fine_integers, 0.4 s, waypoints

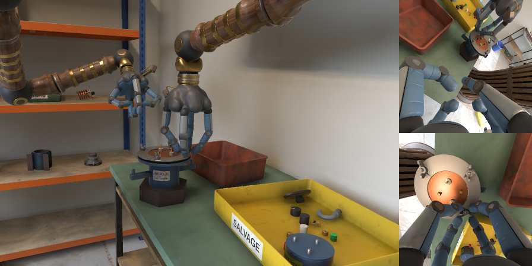R 495 -35 161, 0 -1 -100, 75 -66 0, 28, tips 0 -24 179, 24 0 179, 0 24 179, -24 0 179. L 499 291 219, -11 -76 -65, -10 -64 76, 14, tips 0 0 178, 34 0 132, 0 -34 132, -34 0 132. Base. Camera 16 -762 401, 57 79 -22, 82 -58 4
49541,-3546,16075,28617,12859,-81,2781,0,-2362,17926,2431,-18,17911,7,2379,17889,-2430,-6,17877,49872,29074,21896,22684,-1649,-711,1450,0,1,17849,3407,-16,13234,1,-3408,13181,-3405,-6,13229,0,0,0

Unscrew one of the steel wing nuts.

49518,-3535,15528,28587,12927,-49,2815,0,-2422,17927,2492,-59,17888,-11,2428,17872,-2393,-12,17860,49865,29077,21895,22668,-1578,-730,1343,0,-83,17844,3419,-21,13226,7,-3396,13164,-3389,-30,13260,-58,46,5
